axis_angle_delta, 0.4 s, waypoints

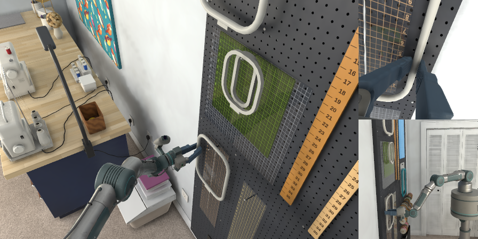R 255 857 1106, 70 71 0, -71 70 0, 15. Camera 386 -44 2148, -18 70 -69, 97 25 1

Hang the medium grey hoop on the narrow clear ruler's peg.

position: -2.6 -2.7 1.6; rotation: -0.49 0.72 0.49 0.9; gripper: 0.0
